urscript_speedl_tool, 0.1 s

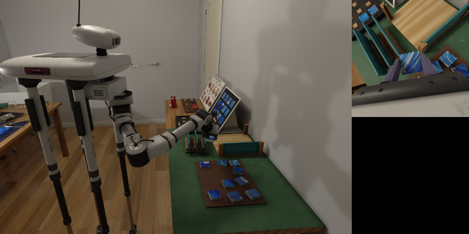R 190 575 1097, 28 78 55, 89 -1 -45, 49. Base. Camera 725, -1 38 93, 100 2 0

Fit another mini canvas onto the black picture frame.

speedl(in_tool([0.132, -0.206, 0.110, -0.34, 0.03, 0.44]), a=5)
rq_move(164)
set_base([0.000, 0.000, 0.00])
